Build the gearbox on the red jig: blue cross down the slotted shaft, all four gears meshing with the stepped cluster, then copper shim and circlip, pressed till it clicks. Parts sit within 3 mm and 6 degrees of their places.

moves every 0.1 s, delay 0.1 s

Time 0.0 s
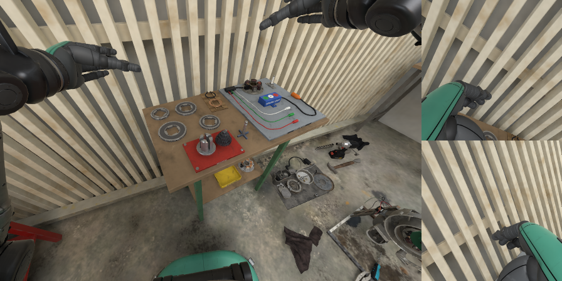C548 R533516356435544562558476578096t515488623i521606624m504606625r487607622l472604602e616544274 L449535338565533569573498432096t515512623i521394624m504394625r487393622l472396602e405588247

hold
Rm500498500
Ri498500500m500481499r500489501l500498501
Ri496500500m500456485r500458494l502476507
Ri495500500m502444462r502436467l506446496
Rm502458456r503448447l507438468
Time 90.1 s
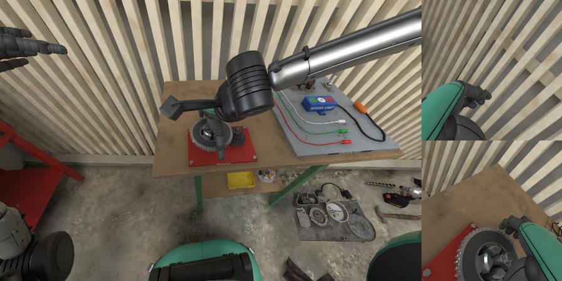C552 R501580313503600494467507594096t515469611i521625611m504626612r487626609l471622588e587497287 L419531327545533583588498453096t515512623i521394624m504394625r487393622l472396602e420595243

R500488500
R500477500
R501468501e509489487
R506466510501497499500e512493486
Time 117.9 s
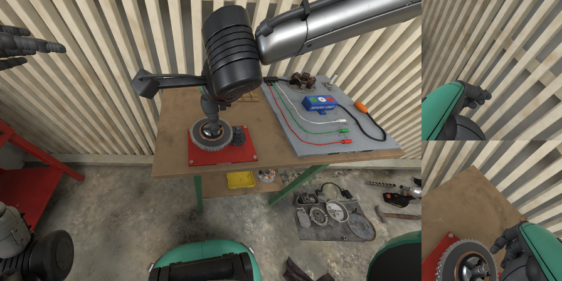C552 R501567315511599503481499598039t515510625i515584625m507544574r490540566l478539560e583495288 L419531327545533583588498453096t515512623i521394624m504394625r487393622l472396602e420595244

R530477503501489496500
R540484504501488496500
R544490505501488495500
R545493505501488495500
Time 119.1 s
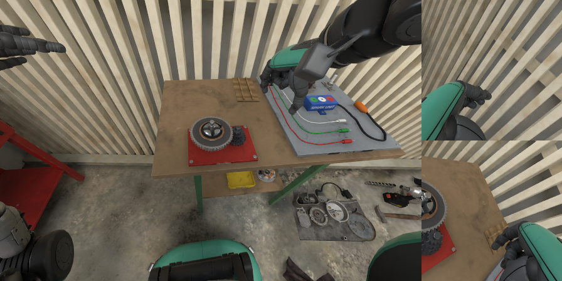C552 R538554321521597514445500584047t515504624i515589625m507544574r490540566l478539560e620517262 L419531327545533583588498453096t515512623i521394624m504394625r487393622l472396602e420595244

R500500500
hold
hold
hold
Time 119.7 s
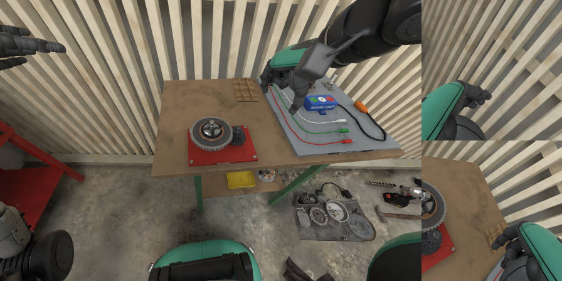C552 R538554321521597514446500584047t515504624i515589625m507544574r490540566l478539560e620517262 L419531327545533583588498453096t515512623i521394624m504394625r487393622l472396602e420595244

done
